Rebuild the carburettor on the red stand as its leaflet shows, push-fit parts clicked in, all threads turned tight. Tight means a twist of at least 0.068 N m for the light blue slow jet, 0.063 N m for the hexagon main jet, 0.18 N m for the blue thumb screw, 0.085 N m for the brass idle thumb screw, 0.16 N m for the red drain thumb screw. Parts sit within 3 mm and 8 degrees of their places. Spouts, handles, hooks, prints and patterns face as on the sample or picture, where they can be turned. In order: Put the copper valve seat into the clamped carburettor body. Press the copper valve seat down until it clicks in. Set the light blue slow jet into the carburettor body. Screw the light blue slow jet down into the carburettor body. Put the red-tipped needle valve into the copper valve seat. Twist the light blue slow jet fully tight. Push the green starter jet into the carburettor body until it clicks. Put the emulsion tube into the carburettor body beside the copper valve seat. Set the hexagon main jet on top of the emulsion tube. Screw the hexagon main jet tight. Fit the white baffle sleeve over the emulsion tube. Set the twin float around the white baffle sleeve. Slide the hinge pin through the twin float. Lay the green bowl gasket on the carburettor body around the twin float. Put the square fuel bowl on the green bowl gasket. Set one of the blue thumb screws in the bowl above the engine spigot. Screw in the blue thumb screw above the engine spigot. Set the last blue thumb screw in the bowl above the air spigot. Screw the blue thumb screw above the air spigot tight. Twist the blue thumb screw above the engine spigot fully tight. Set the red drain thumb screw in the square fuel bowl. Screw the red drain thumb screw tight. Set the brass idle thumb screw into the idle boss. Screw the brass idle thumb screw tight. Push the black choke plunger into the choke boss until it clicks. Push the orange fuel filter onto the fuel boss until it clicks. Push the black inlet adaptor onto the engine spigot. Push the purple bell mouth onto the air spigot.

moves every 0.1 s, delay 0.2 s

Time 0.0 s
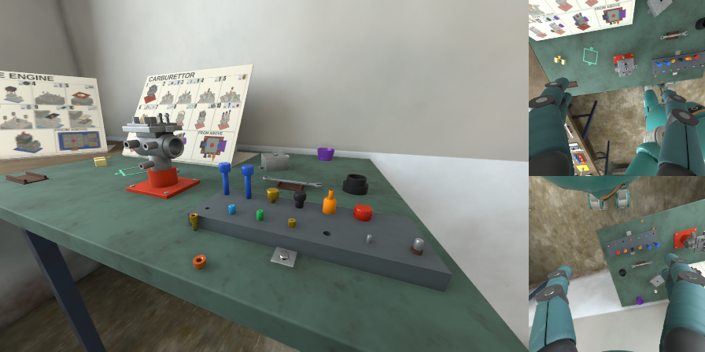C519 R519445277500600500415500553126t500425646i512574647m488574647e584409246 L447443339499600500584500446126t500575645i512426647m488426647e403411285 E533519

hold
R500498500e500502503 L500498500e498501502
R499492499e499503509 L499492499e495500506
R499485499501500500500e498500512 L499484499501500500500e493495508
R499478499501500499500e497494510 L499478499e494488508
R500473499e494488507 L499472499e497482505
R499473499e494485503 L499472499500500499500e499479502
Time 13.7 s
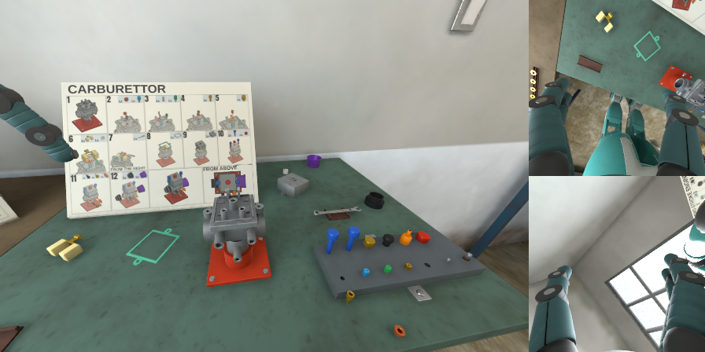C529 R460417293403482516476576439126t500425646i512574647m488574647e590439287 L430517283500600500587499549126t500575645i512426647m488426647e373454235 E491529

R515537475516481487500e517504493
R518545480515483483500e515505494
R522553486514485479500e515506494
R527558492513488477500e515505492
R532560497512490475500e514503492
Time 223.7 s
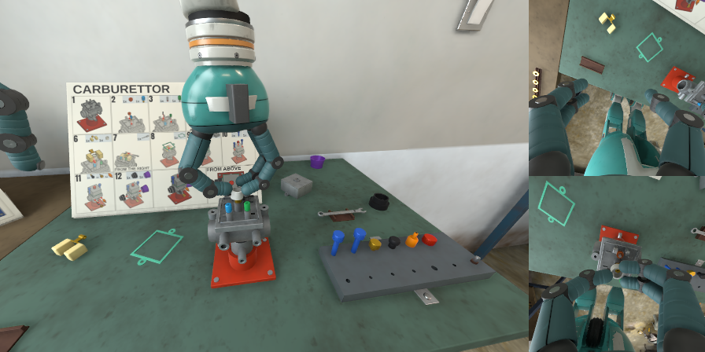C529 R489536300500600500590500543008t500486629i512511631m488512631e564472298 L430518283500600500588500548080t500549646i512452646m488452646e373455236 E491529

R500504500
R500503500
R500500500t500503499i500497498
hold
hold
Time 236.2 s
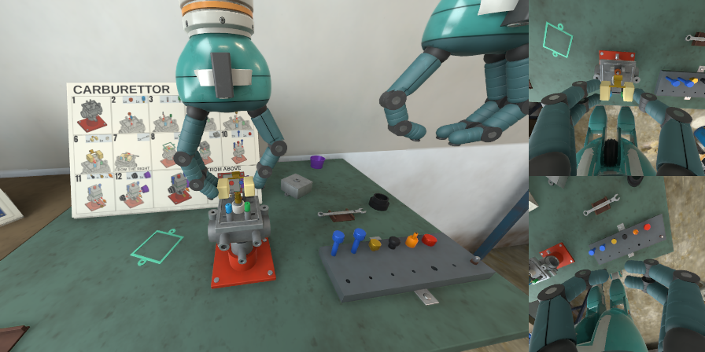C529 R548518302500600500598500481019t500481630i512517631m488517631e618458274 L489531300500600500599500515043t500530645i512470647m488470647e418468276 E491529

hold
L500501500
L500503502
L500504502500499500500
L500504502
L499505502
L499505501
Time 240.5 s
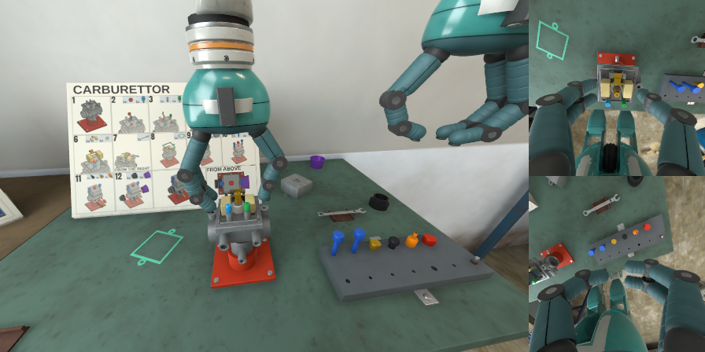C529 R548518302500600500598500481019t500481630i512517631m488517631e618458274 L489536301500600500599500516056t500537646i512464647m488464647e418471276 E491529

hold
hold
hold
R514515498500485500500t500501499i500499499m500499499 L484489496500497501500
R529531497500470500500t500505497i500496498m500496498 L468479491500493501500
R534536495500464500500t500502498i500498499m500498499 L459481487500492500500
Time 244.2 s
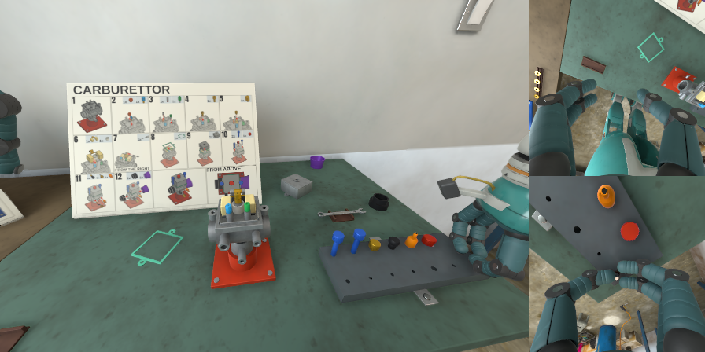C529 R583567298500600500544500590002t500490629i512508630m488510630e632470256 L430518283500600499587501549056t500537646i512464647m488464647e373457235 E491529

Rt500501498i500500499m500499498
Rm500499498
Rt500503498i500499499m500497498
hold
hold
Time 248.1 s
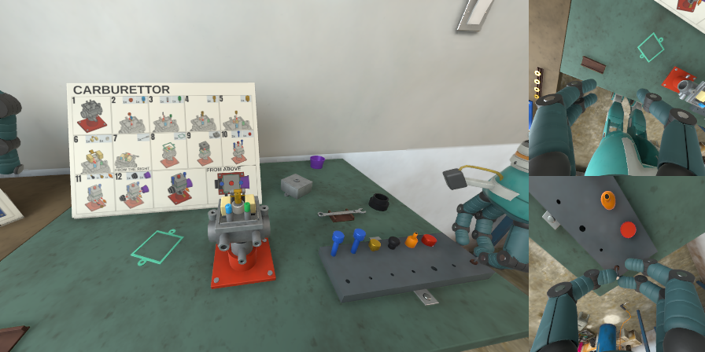C529 R583563298500600500544500590005t500491630i512519637m488508631e633467255 L430518283500600499587501549056t500537646i512464647m488464647e373457235 E491529

R500491500
R500491500
R500488500
R498485500500500502500
R487483502499499508500
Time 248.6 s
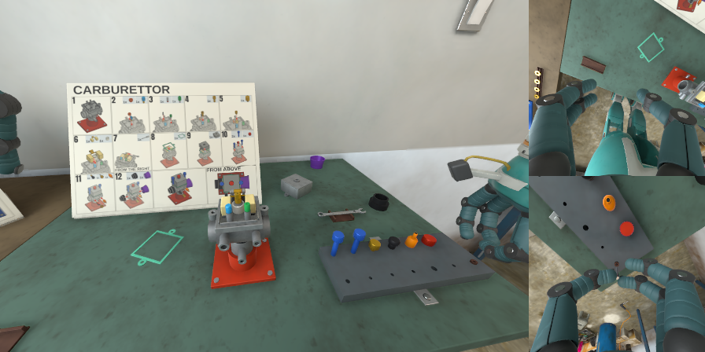C529 R583558298501600500544500590005t500491630i512519637m488508631e633465254 L430518283500600499587501549056t500537646i512464647m488464647e373457235 E491529

R475483505498497516500
R464486507497495523500
R457489508497495527500
R454490508498495529500
R454490509499495530500
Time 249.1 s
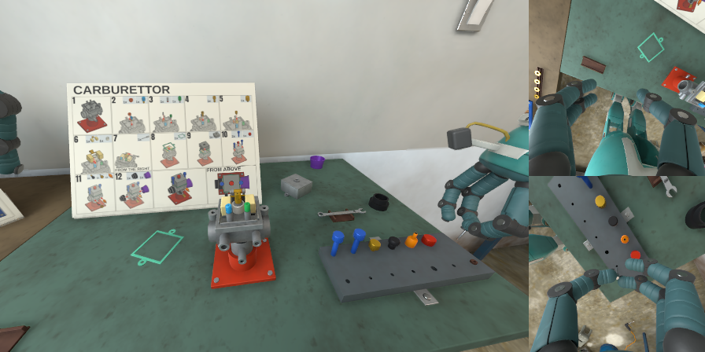C529 R570550300474597496538514592005t500491630i512519637m488508631e634463253 L430518283500600499587501549056t500537646i512464647m488464647e373457235 E491529

R454490509499495530500
R453491508500496530500e495527510
R452492508500496531500e493534511
R452492508501496531500
R452492507501497530500
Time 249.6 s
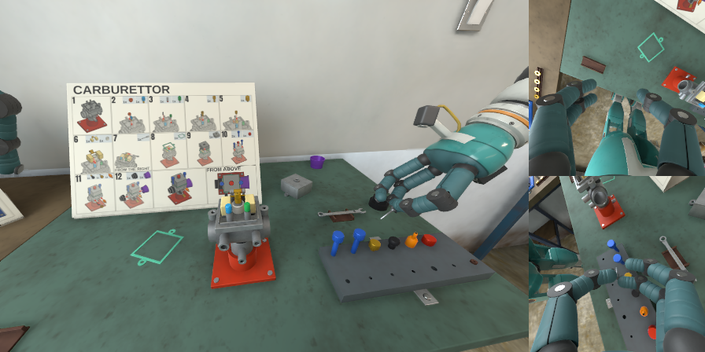C529 R543544304428568489516532593005t500491630i512519637m488508631e632473257 L430518283500600499587501549056t500537646i512464647m488464647e373457235 E491529

R451491507501497530500e480567502
R451492507501498531500e470581496
R452493507501499530500e460581492
R457496504501500522500e458564493
R462500501501500515500e462548494
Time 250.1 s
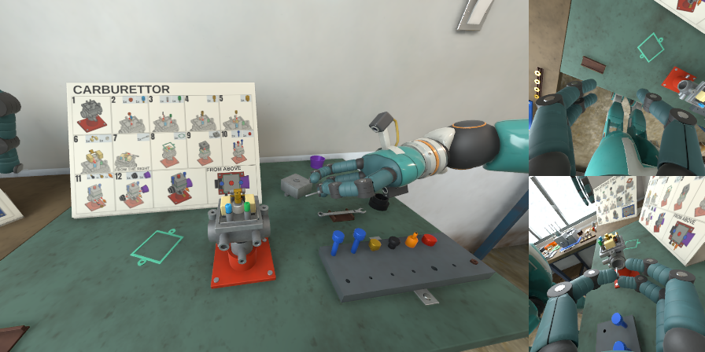C529 R517538308403519485492533594005t500491630i512519637m488508631e622505260 L430518283499600499587501549056t500537646i512464647m488464647e372456235 E491529

R471502499501500507500e472530495
R480503497e481519496
R490501499
hold
hold
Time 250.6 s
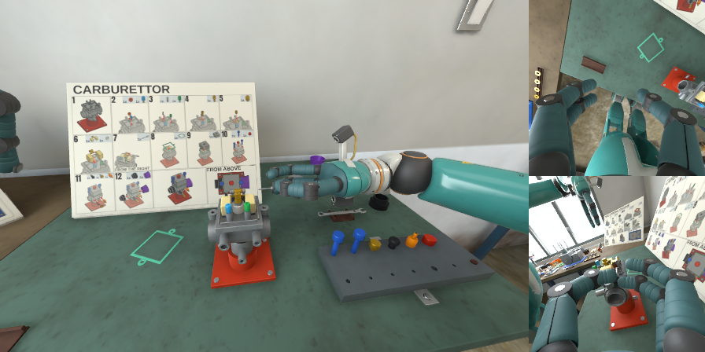C529 R501537308401500485486530594005t500491630i512519637m488508631e604528257 L430518283499600499587501549056t500537646i512464647m488464647e373456235 E491529

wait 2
R499500499
R497500499500501500500
R496500499e495506496
R495500499e493508495
R495499500500501500500e495506497
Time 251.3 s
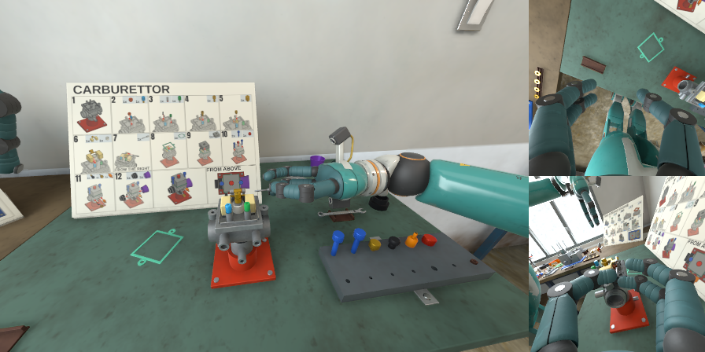C529 R500538308401501486487530594005t500491630i512519637m488508631e603529257 L430518283500600499587501549056t500537646i512464647m488464647e373457235 E491529

R495499500
R496499500
R496499500501501500500
R496500499
R497500499
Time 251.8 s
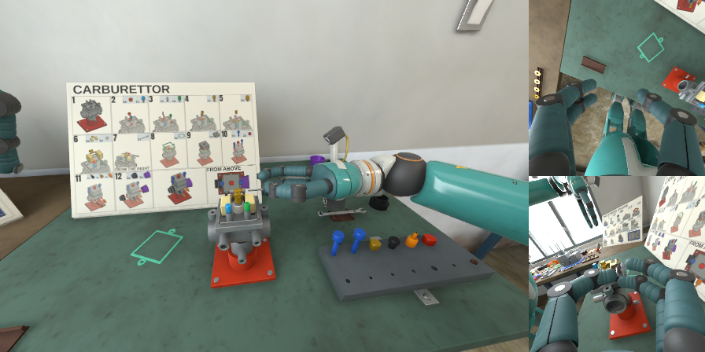C529 R497537308401501487488530595005t500491630i512519637m488508631e601531256 L430518283500600499587501549056t500537646i512464647m488464647e373457235 E491529

R498500500
R498500500
R498501500
R497500500
R497500500
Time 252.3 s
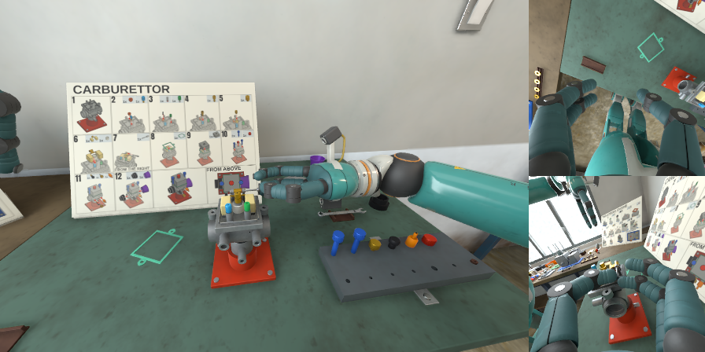C529 R496537308401501488489529595005t500491630i512519637m488508631e600532256 L430518283500600499587501549056t500537646i512464647m488464647e373457235 E491529

R498500499
R498500499
R497500499
R496500500
R496500500
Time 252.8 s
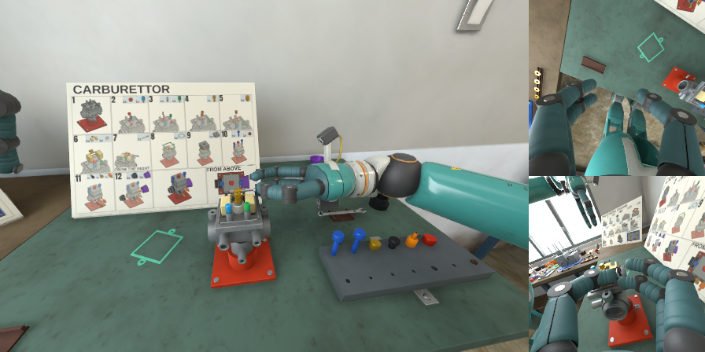C529 R495537307401501488489529595005t500491630i512519637m488508631e600532256 L430518283500600499587501549056t500537646i512464647m488464647e373457235 E491529

R497500500
R497500499
R496500499
R500500500i500503501
hold
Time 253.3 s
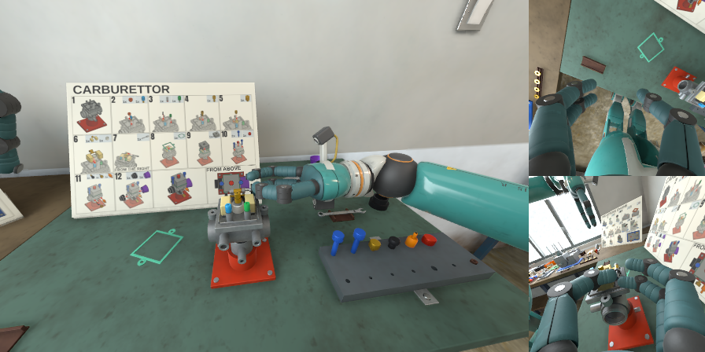C529 R493537307401501488489529595005t500491630i512519637m488508631e599532257 L430518283499600499587501549056t500537646i512464647m488464647e372457235 E491529

R501501500t500502499i500503501
Ri500503501
Ri500503501m500497499
Ri500503501
Ri500503501
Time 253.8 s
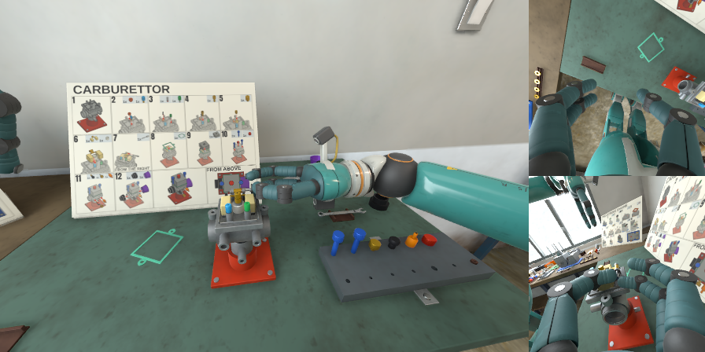C529 R493537307401501488489529595007t500491630i512523638m488508631e599532257 L430518283500600499587501549056t500537646i512464647m488464647e373457235 E491529

R499500499499500500500i500503501
R498500499i500503501
R497500499i500503501m500498499
R496500499i500503501
R496500499i500504501
hold
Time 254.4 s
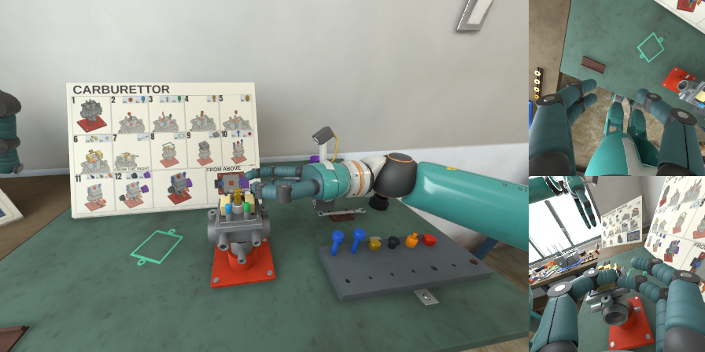C529 R493537307401501488489530595009t500491630i512527640m488508631e599532257 L430518283499600499587501549056t500537646i512464647m488464647e372457235 E491529

Ri500504501
R500500500i500504501m500499500
Rt500503498
Ri500504500
Ri500504501m500499500
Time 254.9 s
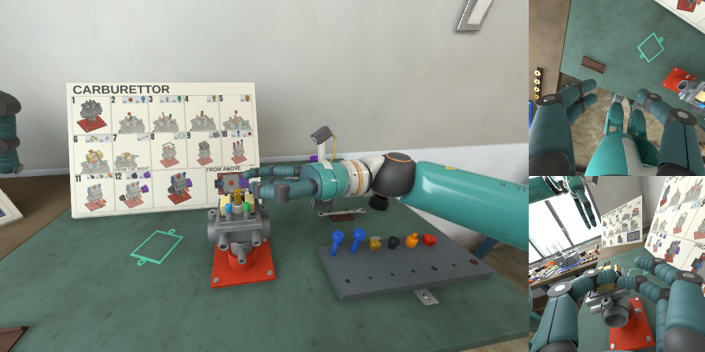C529 R492537307401501488489530595012t500491630i512532641m488508631e599532257 L430518283499600499587501549056t500537646i512464647m488464647e372457235 E491529

hold
Ri500504501m500499500
Ri500504501
R499500500
R499499501i500504501
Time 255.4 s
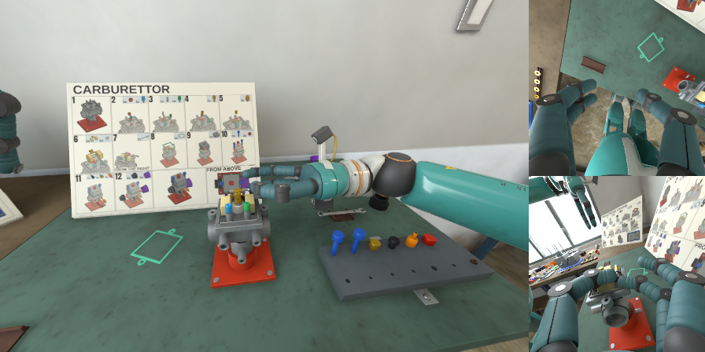C529 R492537307401501488489530595015t500491630i512537642m488508631e599532257 L430518283500600499587501549056t500537646i512464647m488464647e372457235 E491529

Ri500504500
R499500501t500502499i500504500
Ri500504500
R500501501i500504500
R500502500i500504500
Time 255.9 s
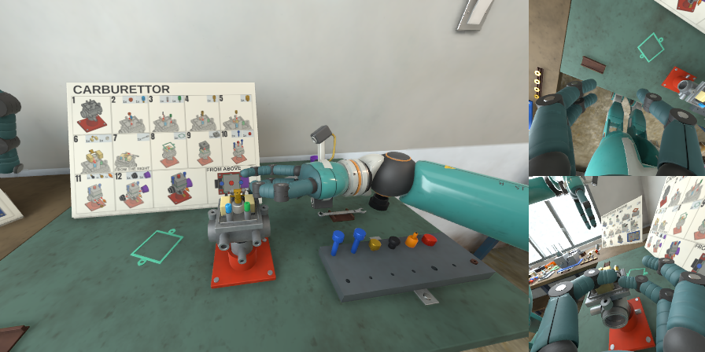C529 R492537307401501488489530595017t500492629i512543643m488509632e598532257 L430518283500600499587501549056t500537646i512464647m488464647e373457235 E491529

Ri500504500
R500501499
hold
R500501499
R500500498i500501500
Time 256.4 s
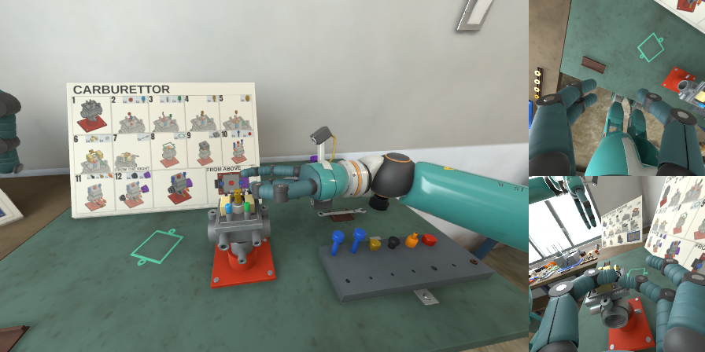C529 R492537307401501488489530595020t500491629i512548643m488509632e598532257 L430518283500600499587501549056t500537646i512464647m488464647e372457235 E491529

hold
R500500499
R500499500
hold
hold
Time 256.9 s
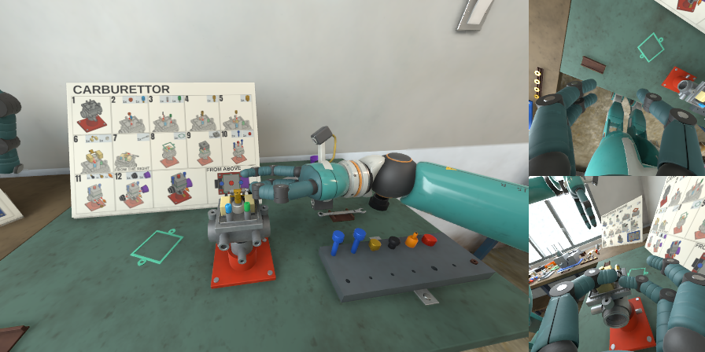C529 R492537307401501488489530595020t500492629i512548643m488509632e598532257 L430518283500600499587501549056t500537646i512464647m488464647e372457235 E491529

R500500501
R500501501
hold
hold
hold
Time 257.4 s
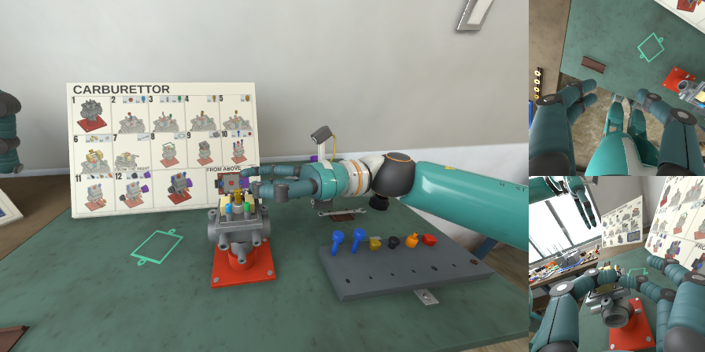C529 R492537307401501488489530595020t500492629i512548643m488509632e598532257 L430518283500600499587501549056t500537646i512464647m488464647e372457235 E491529

R499500500m500497498
R498500500
R497500499
R497500499m501498499
R496500500
R496500500m501498499
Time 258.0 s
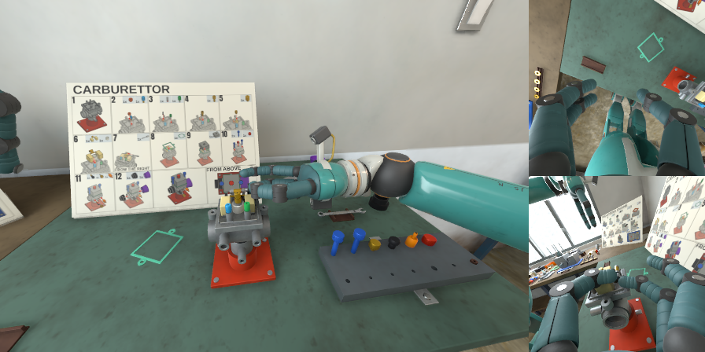C529 R492537307401501488489530595020t500492629i512548643m488509632e598532257 L430518283500600499587501549056t500537646i512464647m488464647e372457235 E491529

R500500500
hold
hold
hold
hold
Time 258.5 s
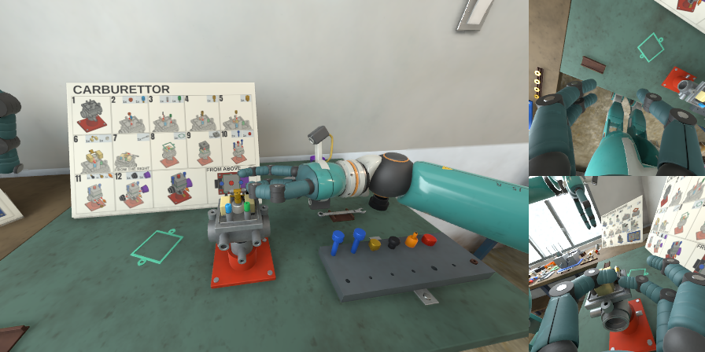C529 R491537307401501488489530595020t500491629i512548643m488509631e598532257 L430518283500600499587501549056t500537646i512464647m488464647e372457235 E491529

hold
hold
R499500500
R498500500501500500500
R497500500
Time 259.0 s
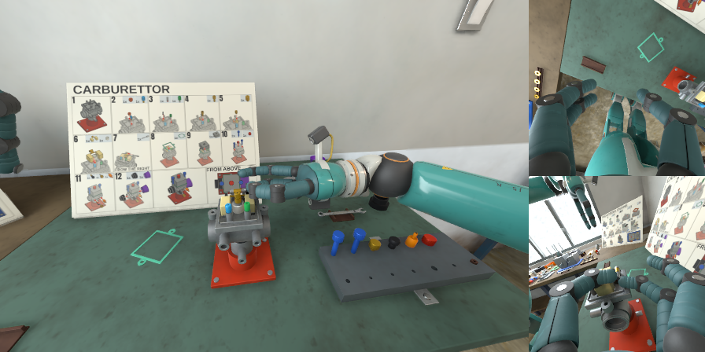C529 R491537307401501488489530595020t500492629i512548643m488509631e598532257 L430518283500600499587501549056t500537646i512464647m488464647e373457235 E491529

R497500500
R497500500
R497500500
R500500500
Rt500501499
